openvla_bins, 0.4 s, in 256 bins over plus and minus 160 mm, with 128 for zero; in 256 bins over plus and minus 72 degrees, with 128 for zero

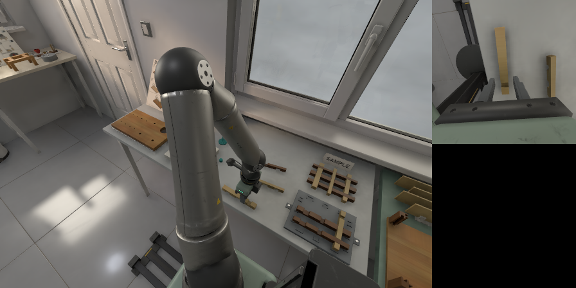R 120 208 761, 0 71 70, 58 -57 58, 40. Base. Camera 729, 0 -71 -70

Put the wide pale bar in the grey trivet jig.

127 139 140 128 129 129 93 128 128 128
